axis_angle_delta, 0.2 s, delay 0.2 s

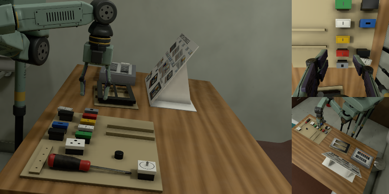R 547 -143 123, 0 1 -100, -96 -29 0, 58. Base. Camera 939 -1144 454, -21 93 -29, 96 26 14

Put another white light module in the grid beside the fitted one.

position: 1.5 -7.3 -3.1; rotation: -0.94 -0.34 -0.05 0.5
base: 0.0 0.0 0.0
